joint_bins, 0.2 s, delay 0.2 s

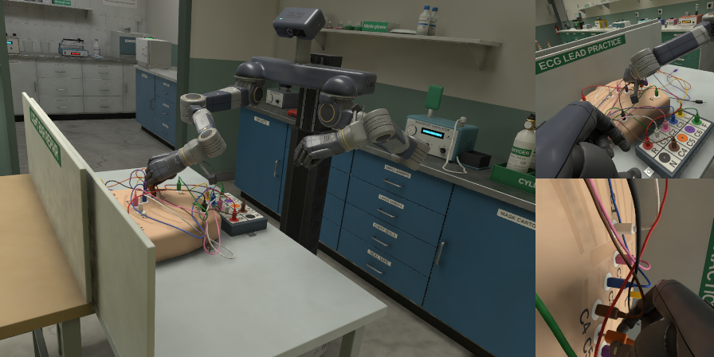R joints -6 81 -94 51 30 -95 42, 636 -81 119, -1 -74 -68, 100 0 -1, 2, tips 16 35 124, 16 58 126, 6 45 63, -10 44 56, -22 42 50. L joints 83 78 -67 84 128 -88 -28, 416 324 259, -18 -50 -85, -75 63 -21, 11, tips 15 -28 125, 15 -65 126, 7 -43 74, -10 -41 66, -21 -39 60. Torso joints 543. Base. Camera 1359 940 590, -74 -58 -33, -64 76 10

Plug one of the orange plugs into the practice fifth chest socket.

128 127 127 128 127 128 129 0 128 128 128 128 128 128 128 128 128 128 128 128 128 128 128 128 128 128 128 128 128 128 30 128 128 128 128 128 128 128 128 128 128 128 128 128 128 128 128 128 128 128
